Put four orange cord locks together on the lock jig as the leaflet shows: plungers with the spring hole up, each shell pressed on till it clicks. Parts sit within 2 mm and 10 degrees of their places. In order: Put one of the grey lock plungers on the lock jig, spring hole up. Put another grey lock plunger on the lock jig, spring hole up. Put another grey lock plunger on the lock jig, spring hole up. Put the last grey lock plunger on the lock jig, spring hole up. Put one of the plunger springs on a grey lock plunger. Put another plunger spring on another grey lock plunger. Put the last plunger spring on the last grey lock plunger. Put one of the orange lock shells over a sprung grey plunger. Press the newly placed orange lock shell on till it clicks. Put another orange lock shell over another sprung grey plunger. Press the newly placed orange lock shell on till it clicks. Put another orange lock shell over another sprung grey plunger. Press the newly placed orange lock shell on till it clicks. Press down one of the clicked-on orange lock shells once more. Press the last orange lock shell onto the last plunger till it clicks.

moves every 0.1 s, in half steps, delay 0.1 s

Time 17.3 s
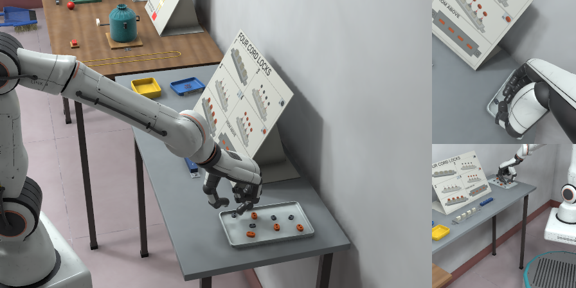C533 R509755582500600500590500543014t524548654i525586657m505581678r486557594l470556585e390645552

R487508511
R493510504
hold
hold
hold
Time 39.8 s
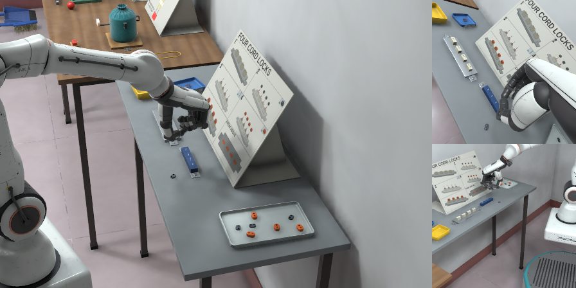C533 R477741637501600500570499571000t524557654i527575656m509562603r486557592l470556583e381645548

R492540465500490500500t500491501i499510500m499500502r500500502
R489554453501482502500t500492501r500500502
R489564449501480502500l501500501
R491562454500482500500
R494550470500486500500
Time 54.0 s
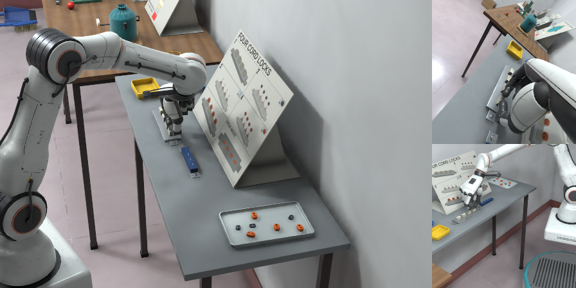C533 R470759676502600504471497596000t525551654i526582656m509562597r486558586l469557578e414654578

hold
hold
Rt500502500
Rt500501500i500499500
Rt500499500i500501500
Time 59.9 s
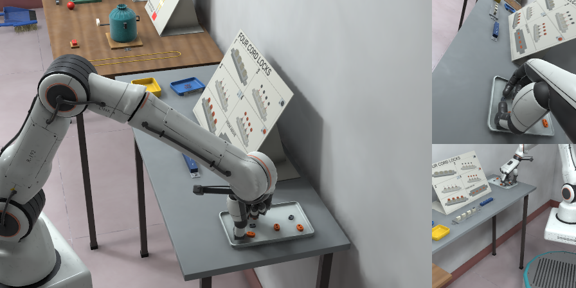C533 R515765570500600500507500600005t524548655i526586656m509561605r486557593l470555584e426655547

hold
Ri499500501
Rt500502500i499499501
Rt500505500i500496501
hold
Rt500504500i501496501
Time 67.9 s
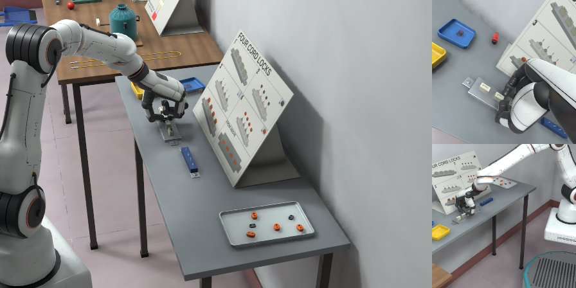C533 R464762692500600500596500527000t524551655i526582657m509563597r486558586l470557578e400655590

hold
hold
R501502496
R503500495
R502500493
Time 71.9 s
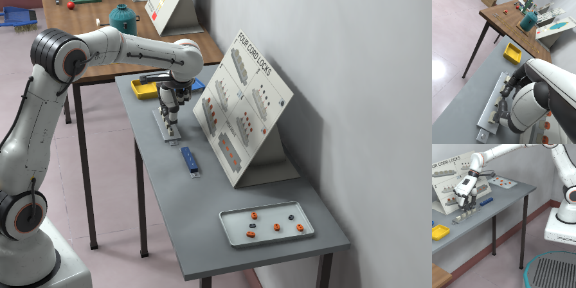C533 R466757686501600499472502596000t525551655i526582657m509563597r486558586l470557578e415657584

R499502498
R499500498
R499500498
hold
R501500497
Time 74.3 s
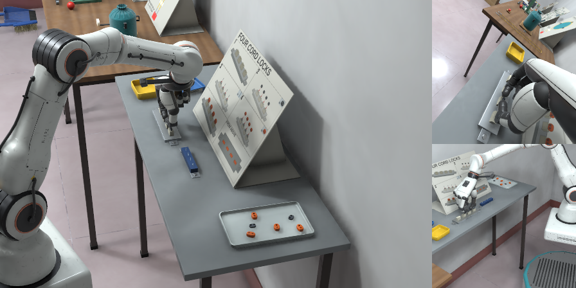C533 R466759686502600498471503596003t525549655i526583657m509563597r486558586l470557578e416657585

Rm500500503l501498504
Rm500500503r500500503l501498504
Rm500500503r500500503l501499503
Rr500500503l500500502
Rm499500503r500499502
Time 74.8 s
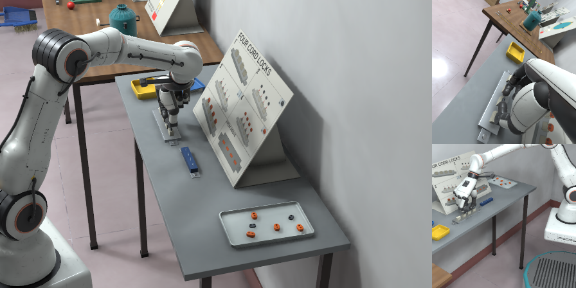C533 R466759686502600498471503596005t524547655i525586657m509562603r486558591l470555583e416657585

Rr500499502
Rm500500502
R499492498
R499486498
R501476496
R502470493
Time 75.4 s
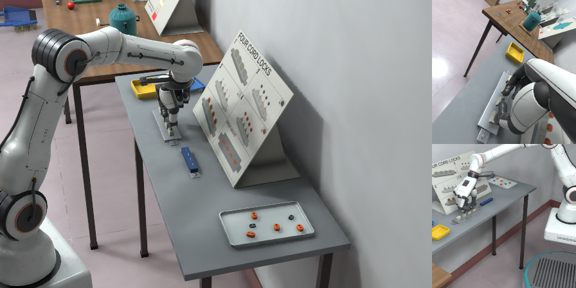C533 R466757686502600498471503596005t524547655i525586657m509561605r486557594l469555584e415657584

R512468473502510499500
R527470442500526500500
R540476417500542500500
R546488404500552500500
R547496400500558500500
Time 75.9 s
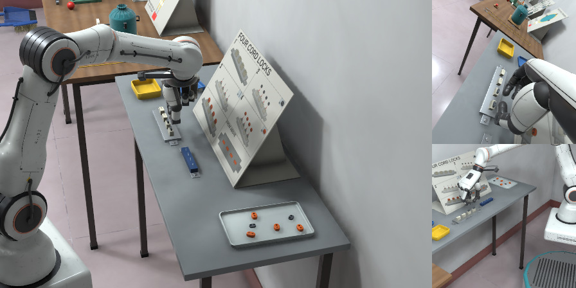C533 R473750672501600499494502600005t524547655i525586657m509561605r486557594l469555584e408650572

R547498402499562498500
R544498405499564498500
R542500406497564499500
R542500410497562499500
R541498415497560497500
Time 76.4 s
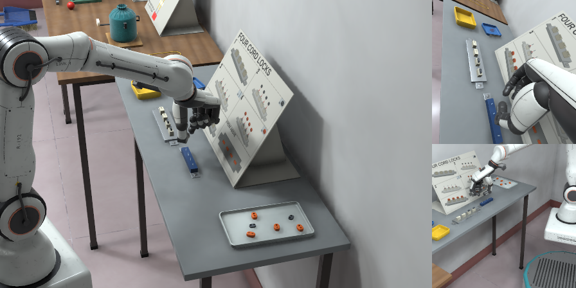C533 R486750647499600500551501586005t524547655i525586657m509561605r486557594l469555584e396646559

R540498417497558497500
R542498416497556497500
R542500412497556497500
R547500406497556497500
R550500399495552497500
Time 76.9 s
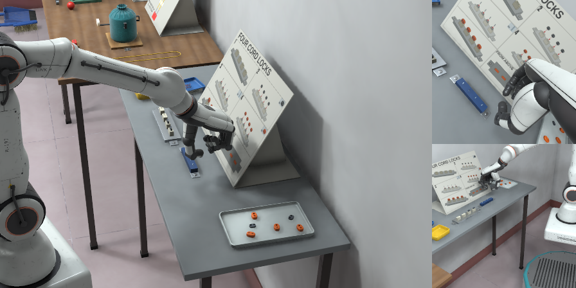C533 R497750624499600501588500547005t525547655i525586657m509561605r486557594l469555584e389645554

R556498389496540499500
R555498387496524499500
R556500384
R556500384
R558502384497502499500
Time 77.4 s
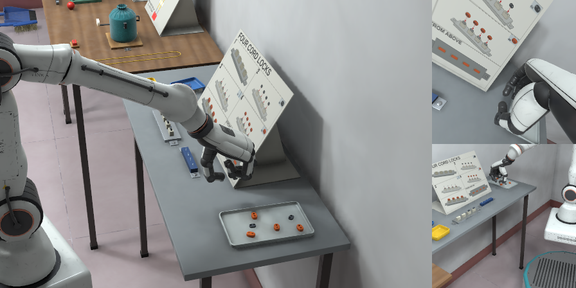C533 R512750594499600501597501523005t525547655i525586657m509561605r486557594l469555584e391645553

R555508387
R544528410
R531540435497500497500
R515540468
R503530491
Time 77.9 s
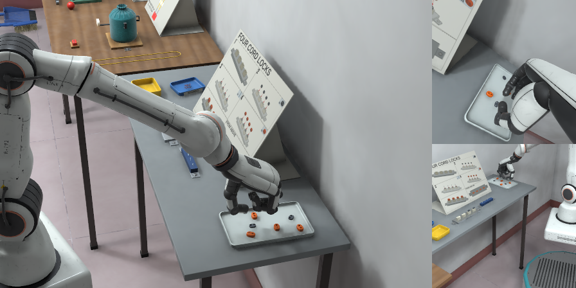C533 R524756570500600500597500523005t525547655i525586657m509561605r486557594l469555584e401646553

R497516499
hold
R500498500
hold
hold
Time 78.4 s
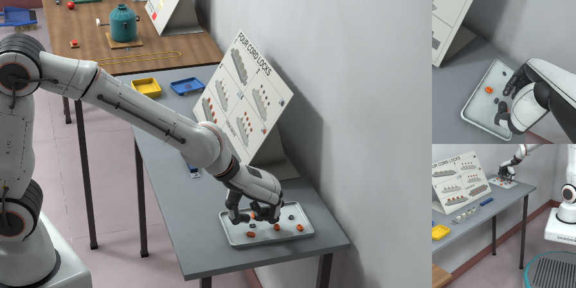C533 R524760570500600499597500522005t525547655i525586657m509561605r486557594l469555584e401646553

R499502503
R498508507
R497518509501502502500
R496520508
R497518505
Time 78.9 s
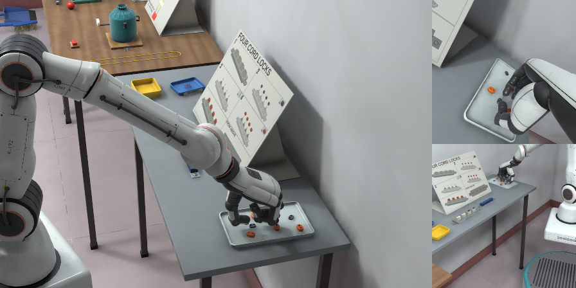C533 R523763571499600499598501521005t525547655i525586657m509561605r486557594l469555584e403647553

R498512501
R500508500
R500504500
hold
hold
Rt500504500i500496500
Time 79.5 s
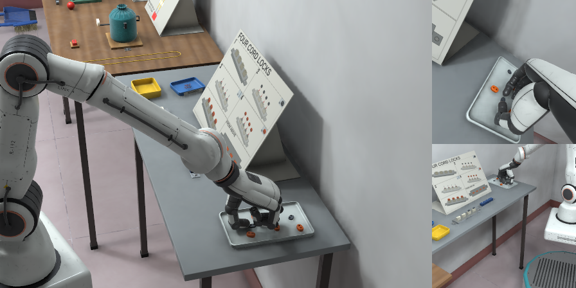C533 R523765572500600500598500522005t525547655i525586657m509561605r486557594l469555584e404647553

Rt500505500i501495500
Ri501495500
Rt500504500i501495500
Rt500500499i500499499m500500499r500500499
Rt500501498i500498498m500500496r500500496l501501497
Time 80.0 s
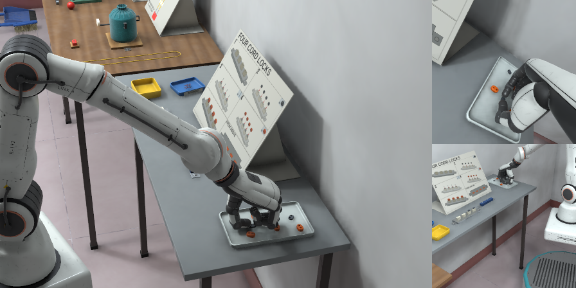C533 R523765572500600500598500522000t524551656i526582657m509562605r486557594l469555584e404647553

Rm500500495l501501496
R499500498t500503499i500497500m500500495r500500496
Rm500500496r500501497l500501497
hold
Ri500498499r500501498
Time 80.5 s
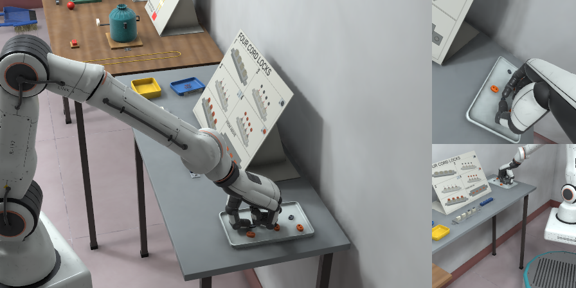C533 R523765571500600500598500522000t524550655i526581657m509562598r486558588l470557579e404647553

R498500501
R498494501
R498486501
R499474498
R497462503
R490442514
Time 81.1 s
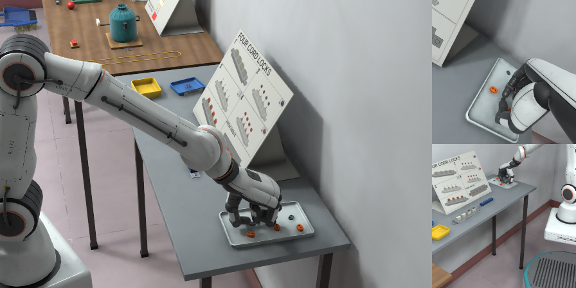C533 R523761571500600500598500521000t524550655i526581657m509562598r486558587l470557579e401646553

R475432534
R452444565
R433466590500498500500
R426484601
R425492603501498502500
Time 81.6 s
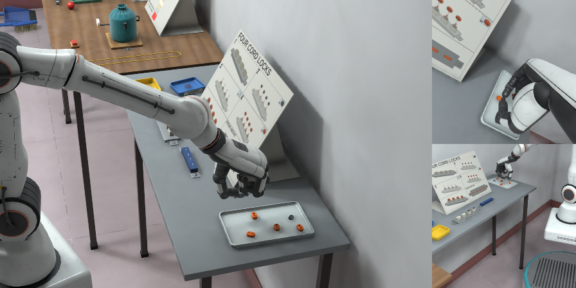C533 R512748587501600499598499522000t524550655i526581657m509562598r486558587l470557579e386645552

R423496604
R425496603
R425496603
R425498605501496502500
R431498609
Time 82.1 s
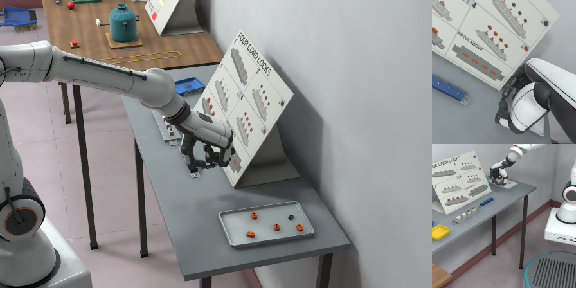C533 R492747615501600499597499522000t524550655i526581657m509562598r486558587l470557579e381645548

R438500611
R448504615503498503500
R456504620503496503500
R462506620
R465506621
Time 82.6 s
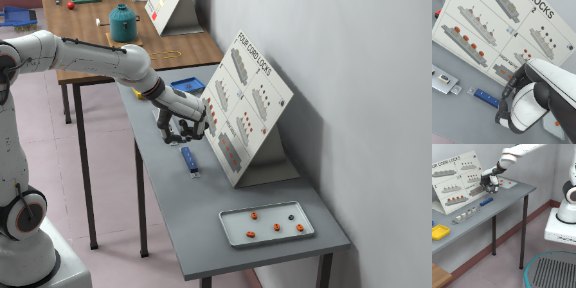C533 R478747646501600499597499524000t524550655i526581657m509562598r486558587l470557579e390645558

R467506621
R468504618503498501500
R468506618
R470510611503496501500
R473522596
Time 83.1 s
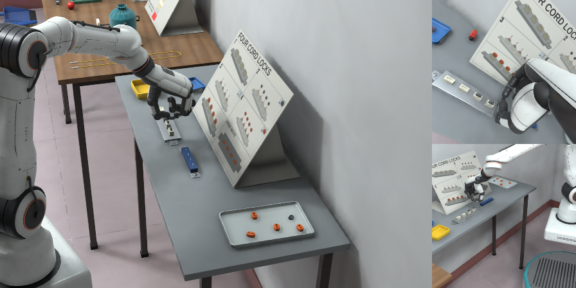C533 R468749679500600499597500525000t524550655i526581657m509562598r486558587l470557579e398650580

R480532568
R491532535
R498524507
R501510497
R501502496
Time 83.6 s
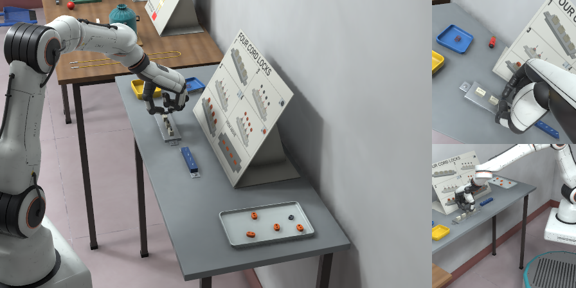C533 R465756692500600499596500526000t524550655i526581657m509562598r486558587l470557579e400654588

hold
hold
R499504498
R499510496502500499500
R499510496
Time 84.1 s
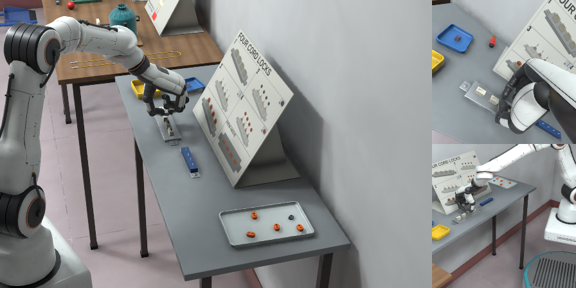C533 R465758692500600500596500526000t524550655i526581657m509562598r486558587l470557579e400654588

R499506496
R499506498
R499506498
R499504498
R499506496
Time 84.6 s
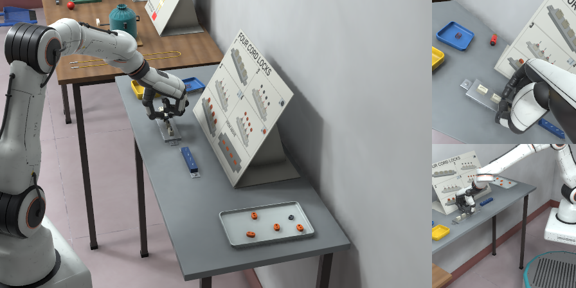C533 R465760692500600501596500526000t524550655i526581657m509562598r486558587l470557579e400654589

R499508498
R499508498
R499508498
R499506498
R500502500
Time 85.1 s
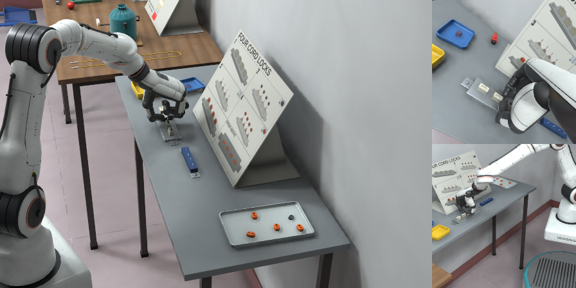C533 R465762691500600501596500527000t524550655i526581657m509562598r486558587l470557579e400655589

R500502500
hold
R498502501
hold
R499502498
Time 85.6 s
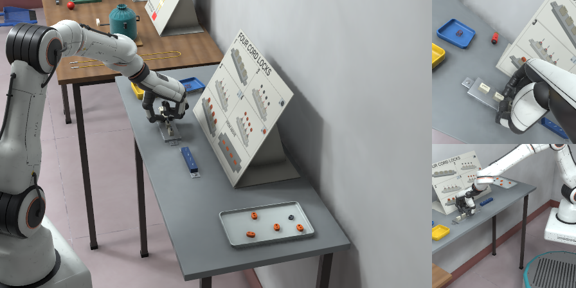C533 R465762692500600501596500527000t523550655i526581657m509562598r486558587l470557579e400655590

R499502498
hold
hold
R501500496
R500498494
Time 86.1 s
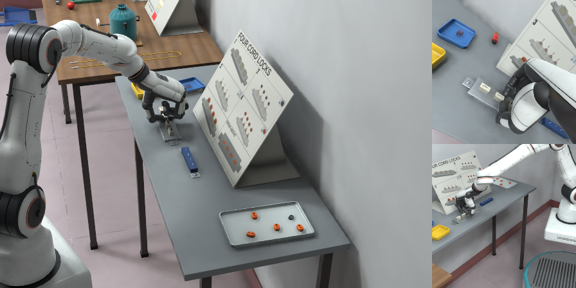C533 R465762692500600501596500527000t523550655i526581657m509562598r486558587l470557579e400655590

R502496493
R503492495
R501488496
R501482496
R499480496
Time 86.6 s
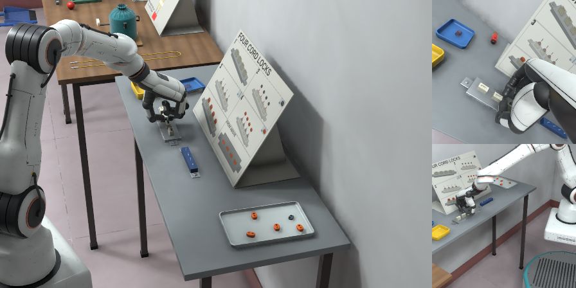C533 R465761691500600501596500526000t524550655i526581657m509562598r486558587l470557579e400654589

R499478498500496500500
R500478500500486500500
R501484502500466500500
R499490503500448500500
R499494503500446500500
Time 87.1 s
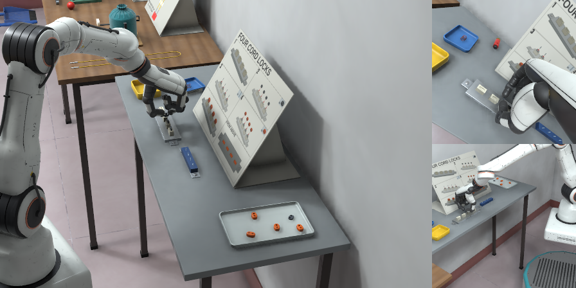C533 R465757692500600500590500543000t524550655i526581657m509562598r486558587l470557579e400652584

R498496501503452501500
R499496503503456501500
R498496501503456501500
R500498500503460501500
R501498502503462501500
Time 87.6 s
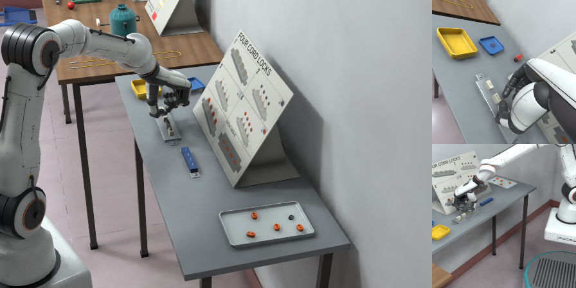C533 R464756693501600499562500578000t524550655i526581657m509562598r486558587l470557579e402651580

R501498502503464503500
R501498502503464503500
R498498501503460501500
R499498503501458502500
R499498503501458504500
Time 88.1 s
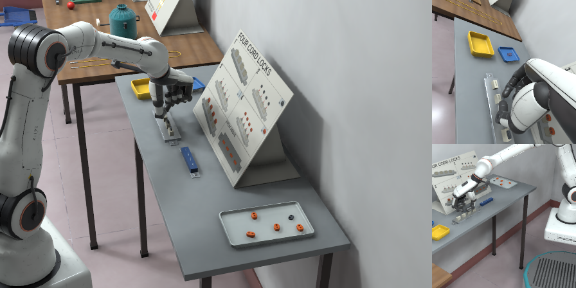C533 R464756694501600500531500595000t524550655i526581657m509562598r486558587l470557579e406653582

R499500503501456504500
R499498504503450501500
R498498507503444501500
R499498504501452504500
R499500503501466504500
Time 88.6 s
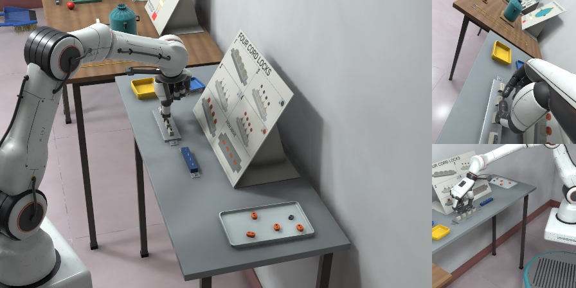C533 R464756696501600500485500599000t524550655i526581657m509562598r486558587l470557579e414658588

R500500500501482504500
R499498498
hold
hold
R499498498497500505500
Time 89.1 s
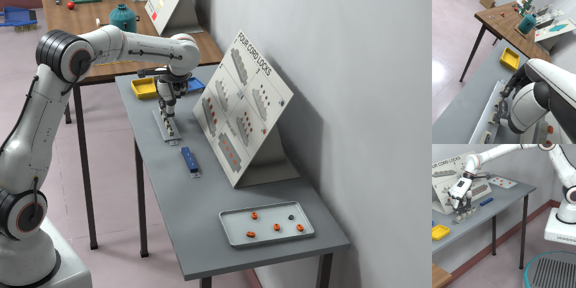C533 R464757696499600500473500596000t524550655i526581657m509562598r486558587l470557579e416659589

R502500499495500510500
R504500499493498517500
R502502499491498524500
R503502501492498520500
R502500499496498514500
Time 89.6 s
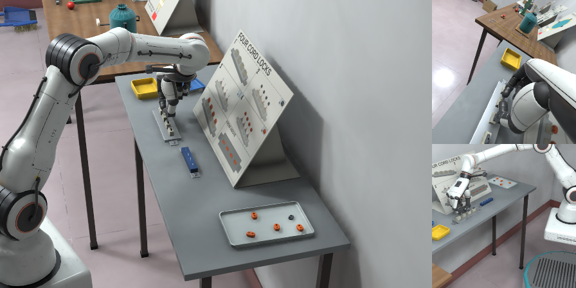C533 R464757696486599494472502596000t524550655i526581657m509562598r486558587l470557579e423665595

R501498497498500507500
hold
hold
hold
R497500499
R497504499
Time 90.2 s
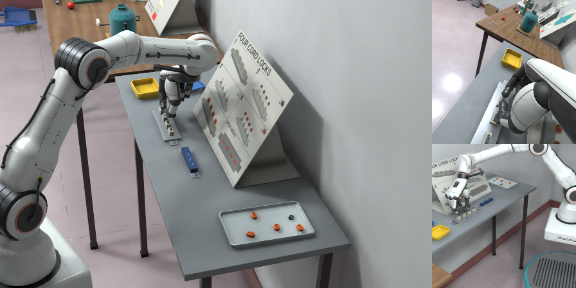C533 R464758696481598493472502596000t524550655i526581657m509562598r486558587l470557579e424667596

R499504498
R499502498500498500500
R499500498
R499500498
R501500497
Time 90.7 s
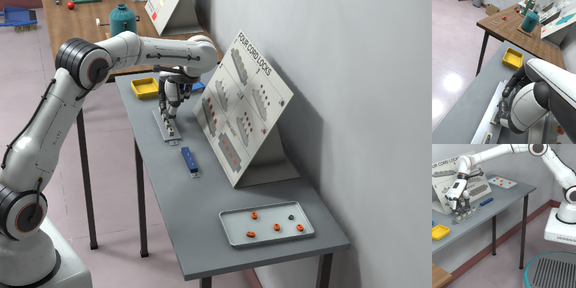C533 R464759696481598492471502596000t524550655i526581657m509562598r486558587l470557579e425667596

R501500497
R499500498
R499500498
R499500496
R499500496
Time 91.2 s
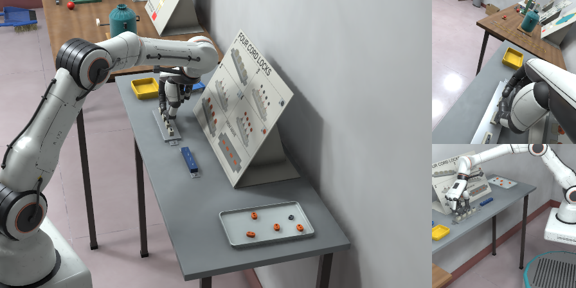C533 R464759696481598492471502596000t524550655i526581657m509562598r486558587l470557579e425667596

R499500498
hold
R499498498
hold
hold
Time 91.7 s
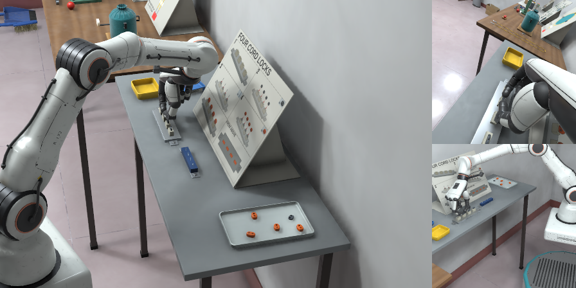C533 R464759696481598492471502596000t524550655i526581657m509562598r486558587l470557579e425668596

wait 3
Rt501503499m500501499
Rt501501500i500499500m500500499
Rt500499500i500501500m500499500
Rm500499501
Rt500498500i500502500
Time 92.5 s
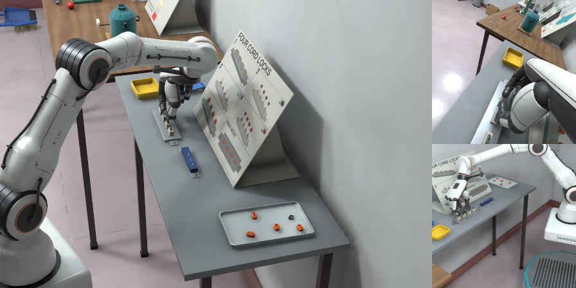C533 R464759696481598492471502596001t524549655i526582657m509561598r486558587l470557579e425668596

Rt500497500i500503500
Rt500498500m500500502r500500501l500500501
Ri499502500m500500503r500500503l500499502
hold
Rr500500502
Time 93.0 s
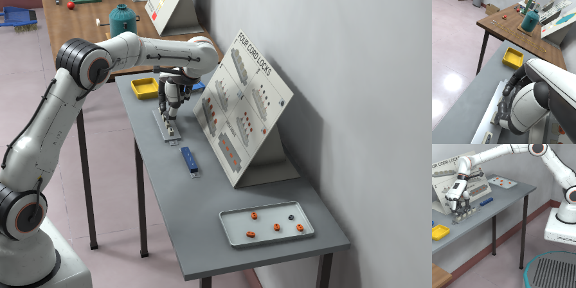C533 R464759696481598492471502596005t524547655i525585657m509561600r486558589l469556580e425668596

hold
hold
R499490498
R499484498
R499480498m500501502r500499501l501500502
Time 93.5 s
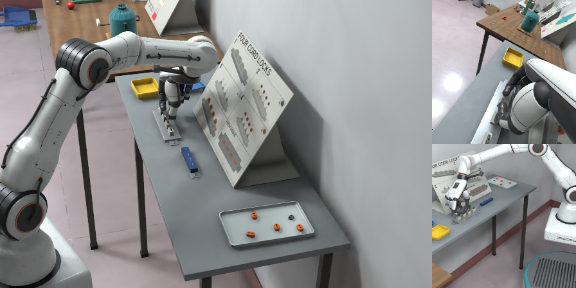C533 R464758696481598492471502596005t524547655i525586657m509561601r486558590l469556581e425667596

R499482496m499500503r500499502
R499486496t500501500m499500503r499500503l500500502
Rm500500503r499500502l500500502
Rm500501502r500500502l500499502
hold
Rm499495499
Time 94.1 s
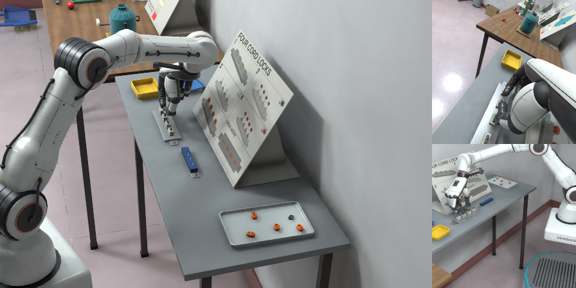C533 R464756696481598492471502596004t524548655i525586657m509562605r486557594l469555584e424667595

Rm499501506l501500500
Rm499502507
Rm500502507
Rm500502507
Rm500503507
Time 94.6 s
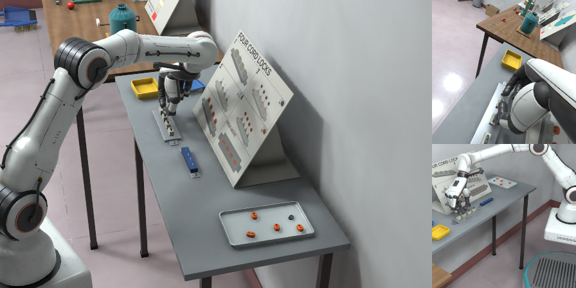C533 R464756696481598492471502596004t524548655i525586657m509561613r486557594l470555584e424667595

Rm499503507
Rm499503507
Rm499502506
Rm500501505
Rm500501505
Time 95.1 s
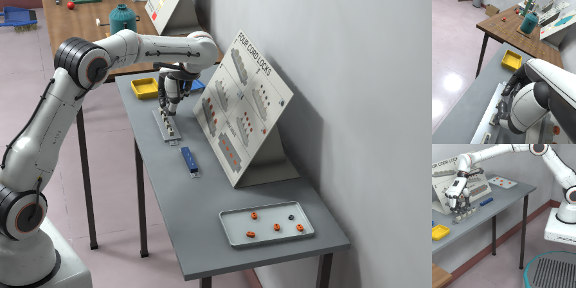C533 R464756696481598492471502596006t524548655i525587657m508563622r486557594l470555584e424667595

Rm500500504
Rm500500504
R501496497m500500504
R501484497m500500504
R501466496m499500504
R501442477501502497500m499500504
